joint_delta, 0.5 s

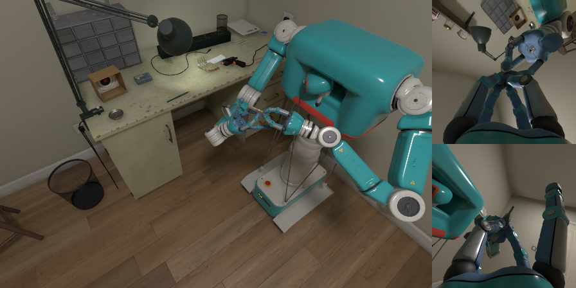R joints 41 2 -14 60 150 -103 23, 412 -42 980, -51 50 70, 66 75 -6, 0, tips 0 -5 123, 84 0 118, 0 7 123, -86 0 117. L joints 39 39 -49 134 6 -28 52, 398 -15 993, 48 -87 7, -4 -10 -99, 3, tips 0 8 122, 5 0 122, 0 -9 123, -5 0 123. Torso joints 355. Camera 881 372 1540, -37 -52 -77, -82 57 1

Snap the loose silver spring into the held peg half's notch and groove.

R374506533694410687429500t500520486i493500503m500469474r509500505 L500500500500500501500497t501469471i463502461m502541455r538502457
